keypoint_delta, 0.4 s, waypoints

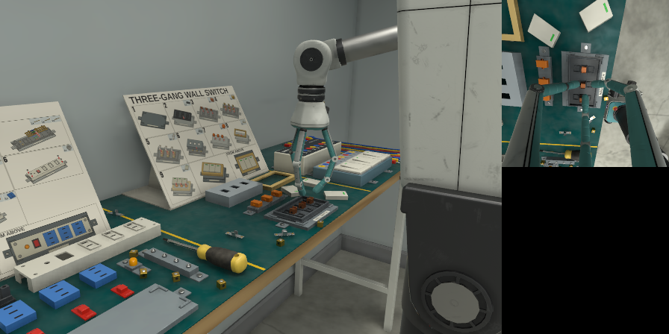R 131 297 873, 0 100 0, 47 0 -88, 27, tips 0 -20 200, 17 10 199, -17 10 200. Base. Camera 359, 0 27 96, 100 -1 0

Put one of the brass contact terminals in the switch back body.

R425512337494500487511500511t500500500i500500500m500500500 B500500500
